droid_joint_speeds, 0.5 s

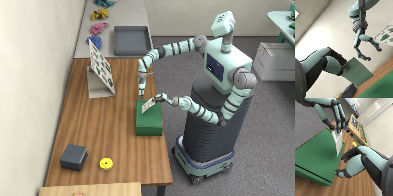R joints 74 39 -45 79 98 -81 15, 605 -68 163, 0 0 -100, 56 83 0, 35, tips 13 16 104, 17 63 105, 4 63 105. L joints 23 4 -16 111 10 -28 12, 574 40 187, 81 -36 -47, -43 19 -88, 0, tips 13 -35 103, 18 -43 104, 3 -44 104. Torso joints 225. Base. Camera 1190 1162 1292, -35 -68 -65, -91 42 4

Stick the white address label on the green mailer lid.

[0.02, -0.12, -0.03, -0.11, -0.08, 0.05, -0.02, 0.57, 0.000, 0.000, 0.000, 0.000, 0.000, 0.000, 0.000, 0.000, 0.000, -0.10, 0.02, -0.04, -0.12, -0.08, 0.25, -0.07, 1.00, 0.000, 0.000, 0.000, 0.000, 0.000, 0.000, 0.000, 0.000, 0.000, 0.000, 0.000, 0.000, 0.000]
